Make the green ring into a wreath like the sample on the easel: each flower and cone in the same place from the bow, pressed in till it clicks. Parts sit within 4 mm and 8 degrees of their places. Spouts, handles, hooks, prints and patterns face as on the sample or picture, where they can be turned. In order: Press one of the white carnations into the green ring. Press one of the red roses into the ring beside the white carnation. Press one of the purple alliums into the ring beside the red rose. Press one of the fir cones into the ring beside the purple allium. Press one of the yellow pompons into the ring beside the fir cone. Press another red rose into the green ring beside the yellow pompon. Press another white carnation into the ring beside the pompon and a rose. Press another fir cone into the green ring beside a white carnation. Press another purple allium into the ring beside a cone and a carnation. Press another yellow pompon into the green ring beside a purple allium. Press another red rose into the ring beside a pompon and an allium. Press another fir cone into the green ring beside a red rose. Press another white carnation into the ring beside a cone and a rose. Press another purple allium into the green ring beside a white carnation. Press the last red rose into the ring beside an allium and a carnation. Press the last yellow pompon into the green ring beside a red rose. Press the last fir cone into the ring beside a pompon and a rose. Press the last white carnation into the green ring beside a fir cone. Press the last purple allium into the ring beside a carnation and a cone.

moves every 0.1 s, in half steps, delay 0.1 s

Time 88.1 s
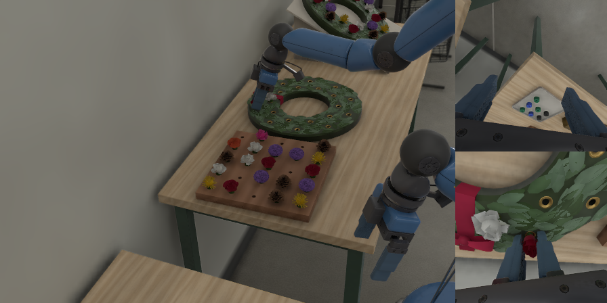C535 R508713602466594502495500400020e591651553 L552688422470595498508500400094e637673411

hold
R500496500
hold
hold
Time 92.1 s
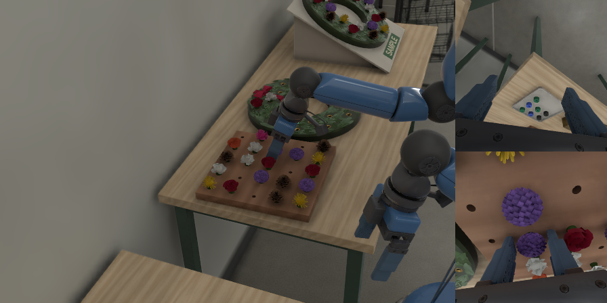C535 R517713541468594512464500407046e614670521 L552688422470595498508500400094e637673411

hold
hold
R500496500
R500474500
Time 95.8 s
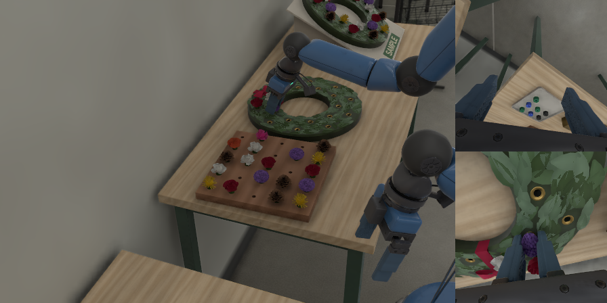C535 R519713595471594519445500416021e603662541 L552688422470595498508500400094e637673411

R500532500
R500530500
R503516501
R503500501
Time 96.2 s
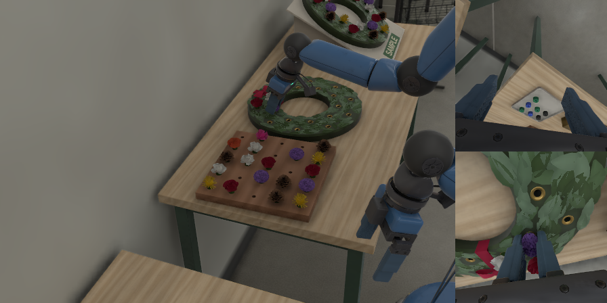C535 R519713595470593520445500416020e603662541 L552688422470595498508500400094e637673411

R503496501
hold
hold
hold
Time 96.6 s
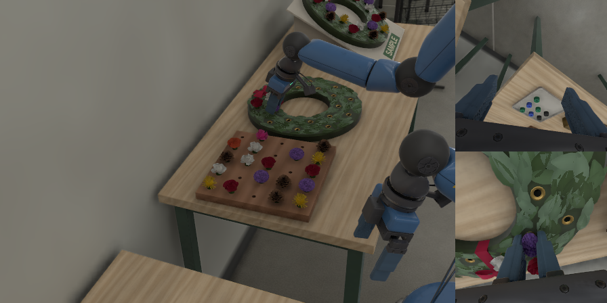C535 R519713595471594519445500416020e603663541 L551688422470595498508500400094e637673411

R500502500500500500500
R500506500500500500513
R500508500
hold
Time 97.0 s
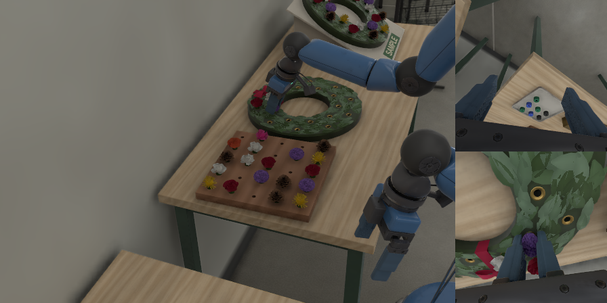C535 R519713595471594519445500416020e603662541 L552688422470595498508500400094e637673411

hold
R501506502
hold
R500498500500500500513
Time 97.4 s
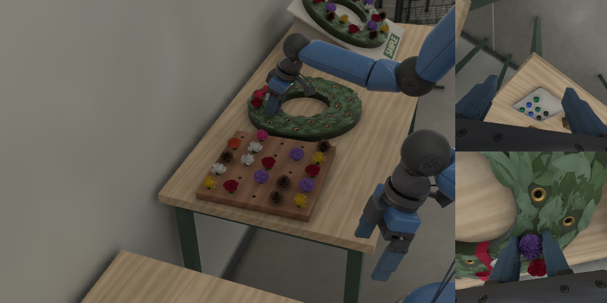C535 R519714595471594519445500416033e603663541 L552688422470595498508500400094e637673411

R502476499
R503452493
R517442467500498500500
R533446441500496500500
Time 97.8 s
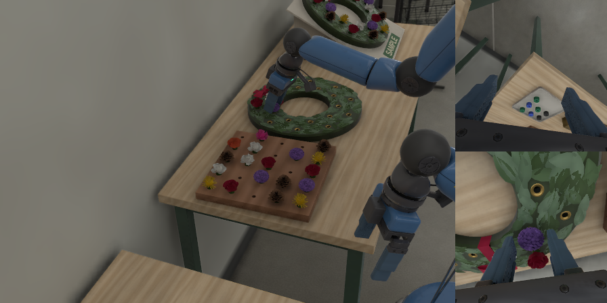C535 R520709595471594519445500416046e603663540 L552688422470595498508500400094e637673411

R545466423500494500500
R550486412500494500500
R551498410500494500500
R551502410500494500500
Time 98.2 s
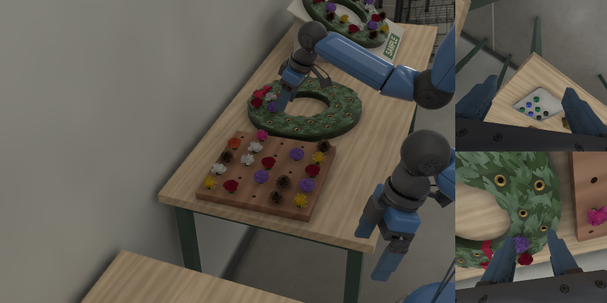C535 R529701579470594518449500414046e613668532 L552688422470595498508500400094e637673411

R552502411499494498500
R552502411499494498500
R549502411500494500500
R549504414500494500500
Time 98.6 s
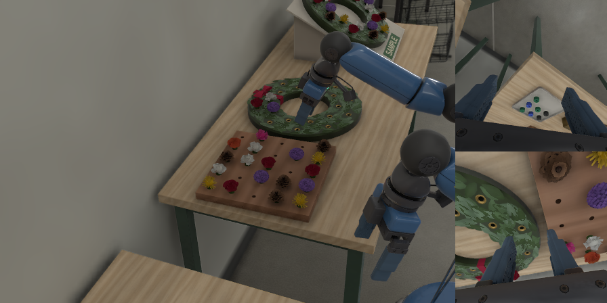C535 R540701560470594517452500412046e627672522 L552688422470595498508500400094e637673411

R541510431499494498500
R528516451
R513512475
R505506492
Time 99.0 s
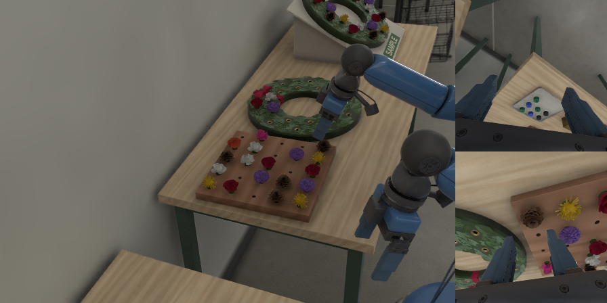C535 R548703544469594516456501410046e640673517 L552688422470595498508500400094e637673411

hold
hold
R498524501
R498548501
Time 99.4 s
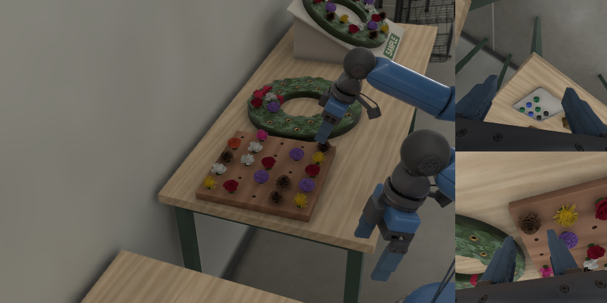C535 R549704544470594515456500410046e641673517 L552688422470595498508500400094e637673411

R500546500
R500532500
R500516500
hold
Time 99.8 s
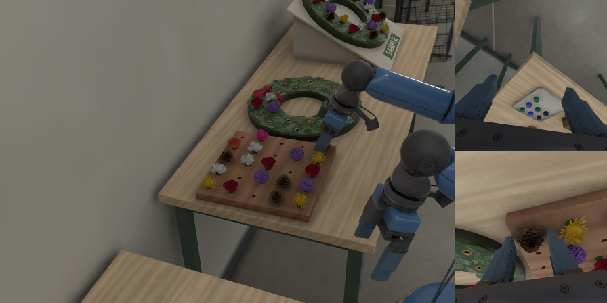C535 R549713544470594515456500410046e643673516 L552688422470595498508500400094e637673411

hold
R500500500498500501479
hold
hold
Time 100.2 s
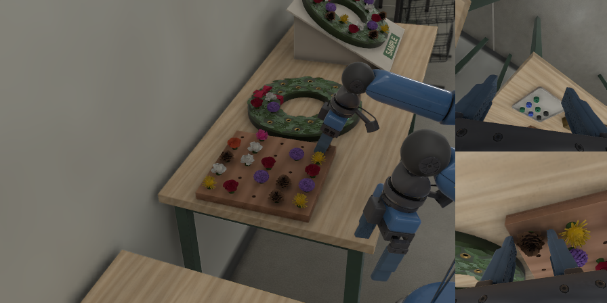C535 R549713544469594515456500410045e643673516 L552688422470595498508500400094e637673411

hold
R500494500
R500472500
R496446505
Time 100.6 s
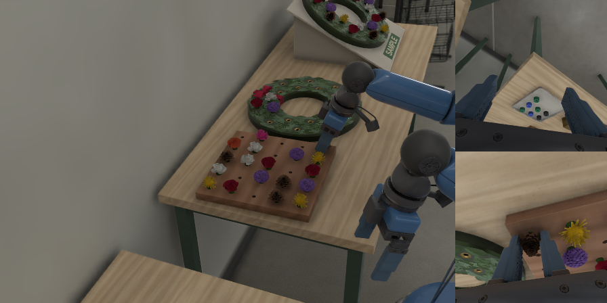C535 R549712544469594515456500410028e643673516 L552688422470595498508500400094e637673411

R479434526500496500500
R456438550502494499500
R440460570502492499500
R431484581500492500500
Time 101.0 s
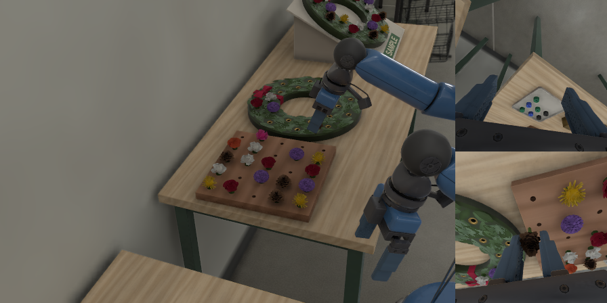C535 R542699551469594514459500409027e634673519 L552688422470595498508500400094e637673411

R427496583500492500500
R429498582500490500500
R429500582501490502500
R432502580501492502500
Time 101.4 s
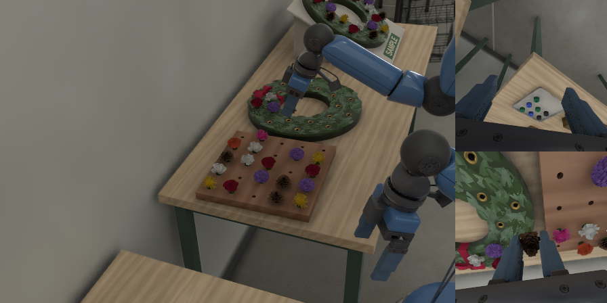C535 R524698572468594511466500406027e611668531 L552688422470595498508500400094e637673411

R446512564500494500500
R462520544500496500500
R480514520501498502500
R494504506
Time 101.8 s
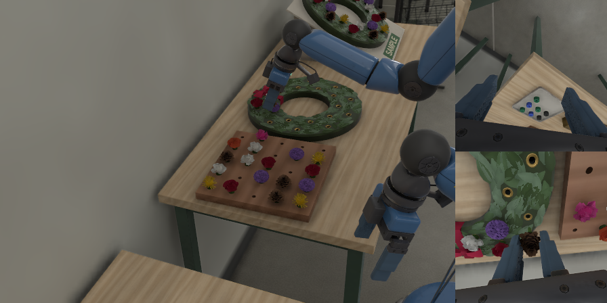C535 R515701582468594510469499405027e603663538 L551688422470595498508500400094e637673411

hold
hold
R502524499
R501546497500500500490
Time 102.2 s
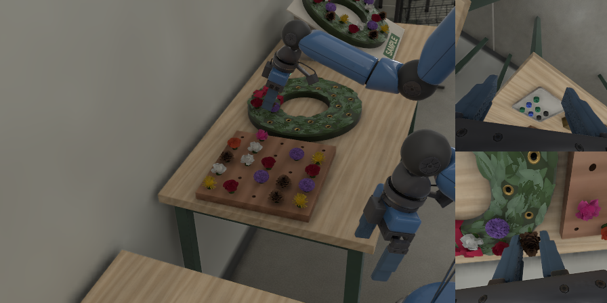C535 R515702582467594510469500405027e603663538 L552688422470595498508500400094e637673411

R499546498500500500490
R500534500500500500490
R501524502
R501514502
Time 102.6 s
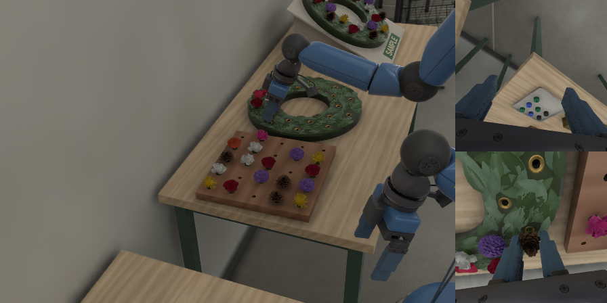C535 R516711582467594510469500405026e604664537 L552688422470595498508500400094e637673411

R500508500500500500490
R500506500500500500490
R500506500
R502510499
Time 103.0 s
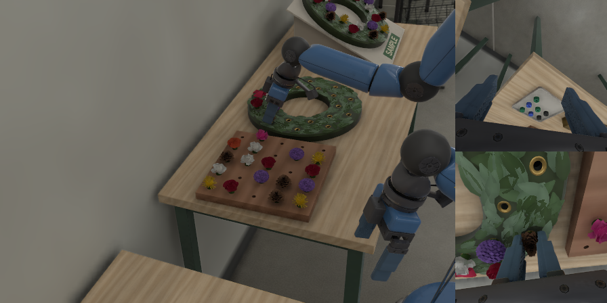C535 R515713582467594510469500405021e604664537 L552688422470595498508500400094e637673411

R502514499500500500491
R503520501
R503526501
R503530501
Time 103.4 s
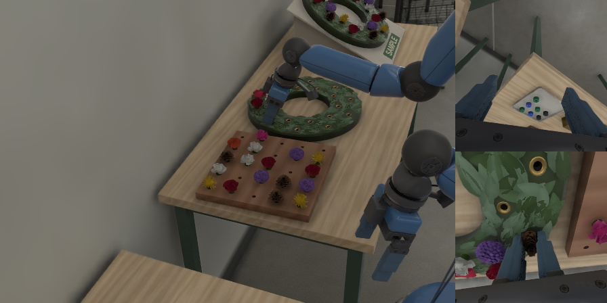C535 R515713582466594510469500405020e604664537 L552688422470595498508500400094e637673411

R503532501
R503530501
R503516501
R503500501
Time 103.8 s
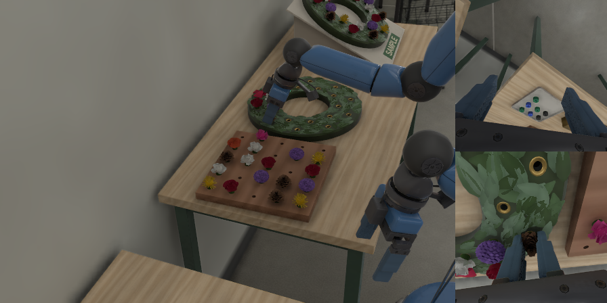C535 R515713582466593511469500405020e604664537 L552688422470595498508500400094e637673411

R502496499
hold
hold
hold
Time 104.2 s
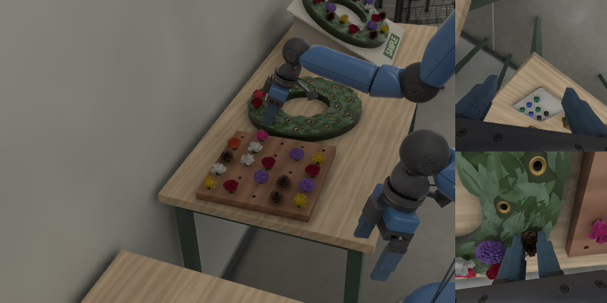C535 R515713582467594510469500405020e605664536 L551688422470595498508500400094e637673411

R503502501
R503506501501500497513
R503508501
hold
hold
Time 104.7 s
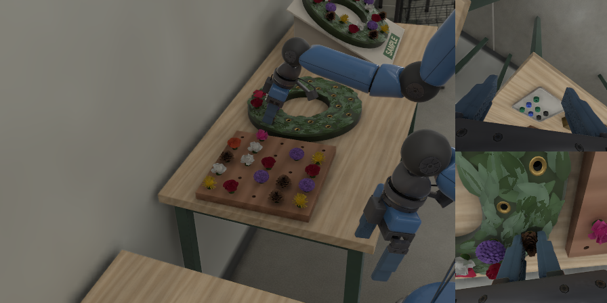C535 R515713582467594511469500405020e604664537 L552688422470595498508500400094e637673411

R498502501500500500500
hold
R500498500500500500513
R500476500
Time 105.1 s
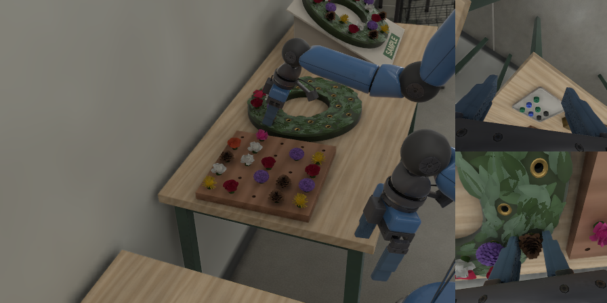C535 R516714582467594510469500405033e604664537 L552688422470595498508500400094e637673411

R503452493
R517442467
R533448441500500496500
R543466422
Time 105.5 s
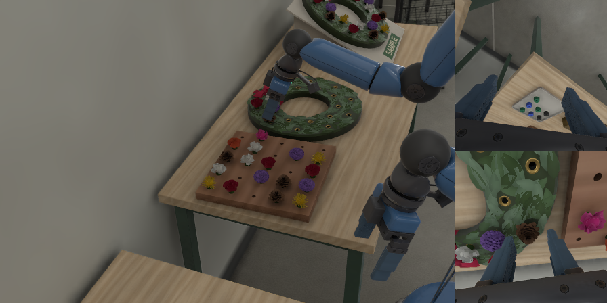C535 R517706579467594510469500405046e605665535 L551688422470595498508500400094e637673411

R546486413498498497500
R548498409497498495500
R548500409498500494500
R548502409498500494500
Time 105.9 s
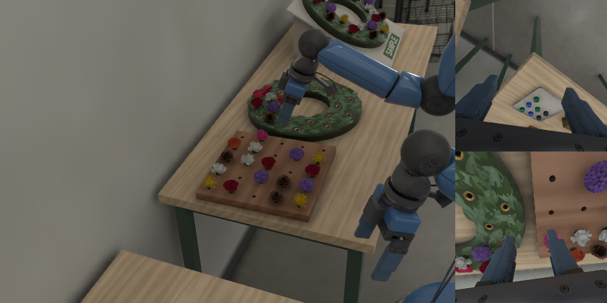C535 R527701561470595509470500405046e615670527 L552688422470595498508500400094e637673411

R548502409497500495500
R548502409497500495500
R549504414498498494500
R538512430
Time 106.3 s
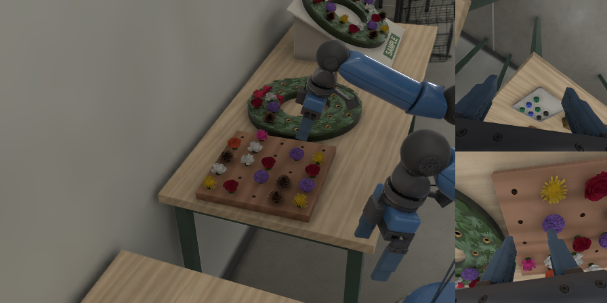C535 R537701541474596509470500405046e626672520 L552688422470595498508500400094e637673411

R526516452498500497500
R514512474
hold
hold
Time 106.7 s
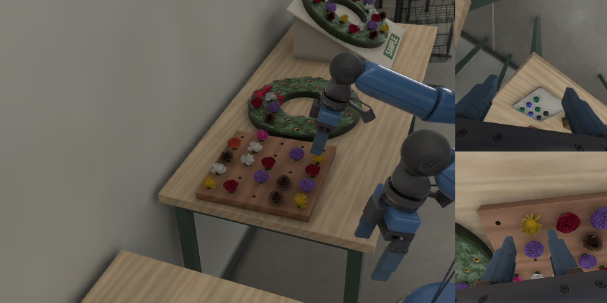C535 R544703530476597508470500405046e633673518 L552688422470595498508500400094e637673411

hold
hold
hold
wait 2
R499526498
